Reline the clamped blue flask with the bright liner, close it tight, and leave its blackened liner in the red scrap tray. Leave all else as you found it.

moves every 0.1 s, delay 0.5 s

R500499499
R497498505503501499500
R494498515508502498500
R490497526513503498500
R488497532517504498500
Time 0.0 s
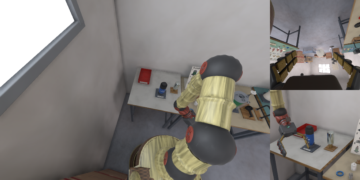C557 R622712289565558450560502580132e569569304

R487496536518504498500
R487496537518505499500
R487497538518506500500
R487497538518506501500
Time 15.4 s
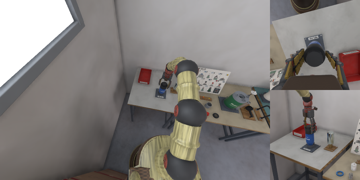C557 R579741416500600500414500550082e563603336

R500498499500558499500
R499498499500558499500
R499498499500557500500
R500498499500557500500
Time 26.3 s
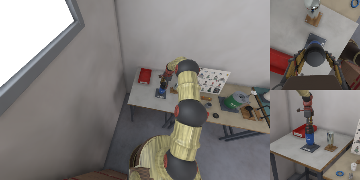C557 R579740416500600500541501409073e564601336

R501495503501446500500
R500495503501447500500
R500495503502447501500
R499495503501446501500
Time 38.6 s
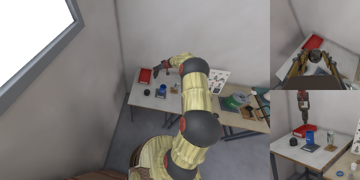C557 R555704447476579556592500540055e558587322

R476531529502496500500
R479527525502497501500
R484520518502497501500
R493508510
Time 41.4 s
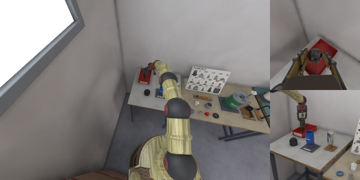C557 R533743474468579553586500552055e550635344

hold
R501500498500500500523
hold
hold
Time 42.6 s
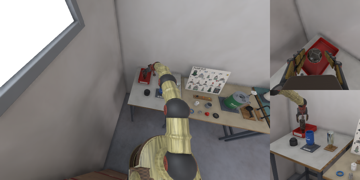C557 R533746474468579553586500552078e550638345

R509478483
R518467476500501500500
R527467470500502500503
R537473470500504501500
R543484470499505501506
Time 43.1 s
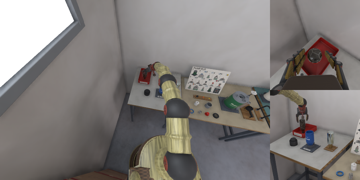C557 R534744472468579553586500552078e551636343

R547492471499506500500
R548493472499507500508
R548493472499507500500
R548492471500507500500
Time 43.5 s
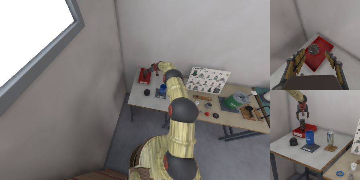C557 R546732462471578555588500548078e555619338

R548494471500507500500
R548495471500507500503
R547497471499507500500
R547498472499507500500
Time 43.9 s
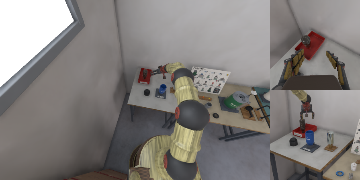C557 R565730450476578557592500539086e563610330

R547499472500507500500
R547500472500507499500
R546501471500507499500
R546502472500507500500
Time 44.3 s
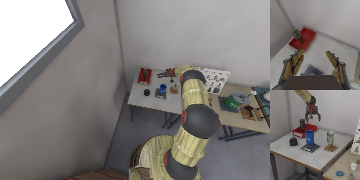C557 R584728439481578559595500530089e571606322

R546503472499507500500
R545502473499507500500
R538501476500507499500
R529501481500505499500
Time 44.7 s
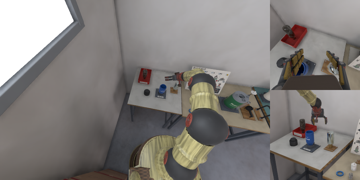C557 R602729429487578561598500521089e578604314

R515500489
R505498496500501500500
hold
hold
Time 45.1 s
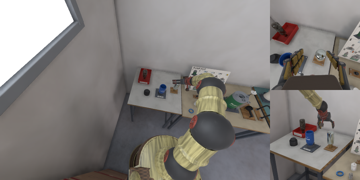C557 R621731418493578562599500511089e585605308

hold
hold
R498498499
R497498499
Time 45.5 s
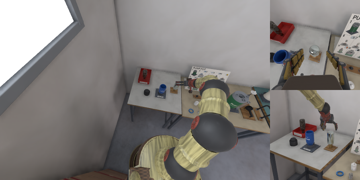C557 R624731416494578562600501509089e587605307

hold
R498498499
hold
hold
R498506506500500499494
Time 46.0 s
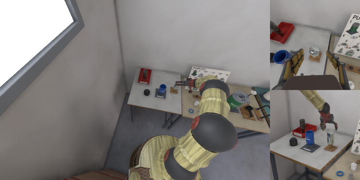C557 R624731416494578562600500509089e587605307

R498515513500500499487
R497522517
R497521517500500500482
R497518515
R497514512
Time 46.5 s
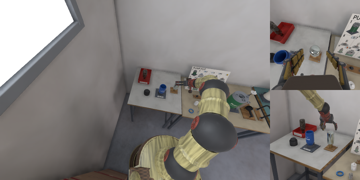C557 R624731417494578562600500509090e587606308

R497507505
R498500501
hold
R499498499500500500472
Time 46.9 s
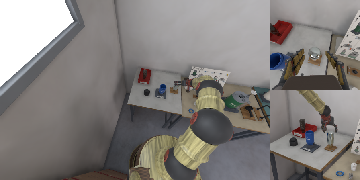C557 R623741424494579561600500509076e588615314

hold
hold
hold
hold
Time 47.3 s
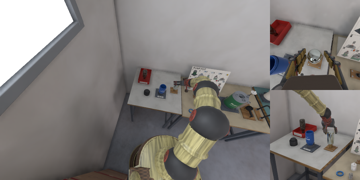C557 R623744426494579562600500509071e588617315

hold
hold
hold
hold
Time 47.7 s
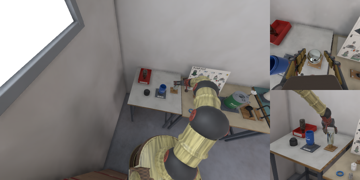C557 R623744426494579561600500509071e588618316

hold
hold
hold
R499486498
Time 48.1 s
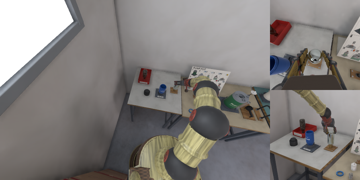C557 R623744426494579561600500509057e588618316

R499474498
R499462499
R497459498
R493456497500499500500
R487455496500498500500
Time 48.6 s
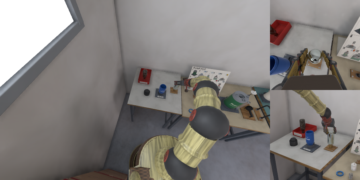C557 R623743426494579561600500509056e588617315

R480453494500496500500
R473453492500495500500
R467456490500494500500
R462462489500494500500
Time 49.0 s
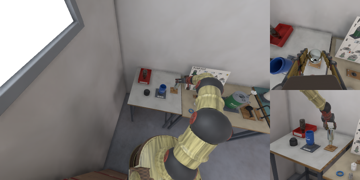C557 R622730426494578562600500509056e586604312

R456472488500493501500
R451483487499493501500
R448494486499494501500
R449500486500494500500
